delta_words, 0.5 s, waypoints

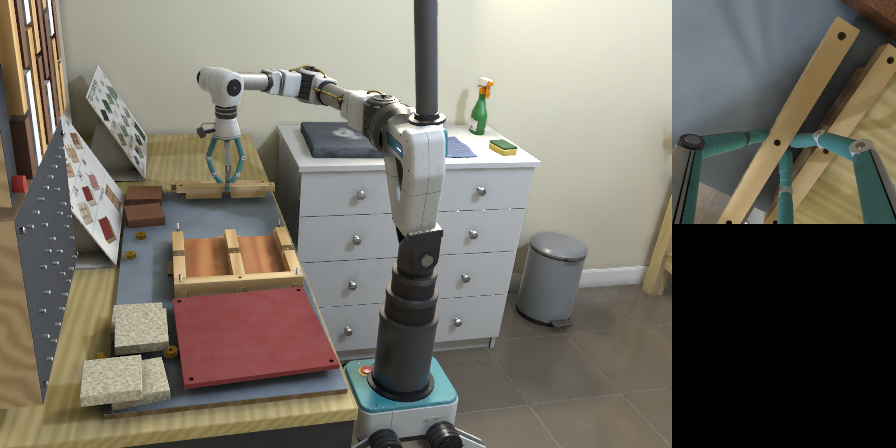R -267 722 1745, 0 100 0, -22 0 97, 21, tips 0 -26 199, 10 8 197, -9 8 198. Base. Camera 784, 3 43 90, 100 -7 0

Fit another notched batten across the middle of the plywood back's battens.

R right 17 up 65 near 85 tipnear 1 close 15t500517495i503489499m501486498 B500500500
